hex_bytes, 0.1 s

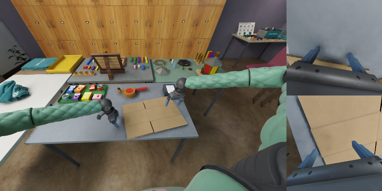R 247 670 608, -15 99 -4, -96 -16 -25, 110. L -210 737 486, 19 98 5, -25 0 97, 90. Base. Camera 753, 0 68 73, 100 0 0

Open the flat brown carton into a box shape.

7FE7968338008008000008017F48047EA81F8042E9800800800
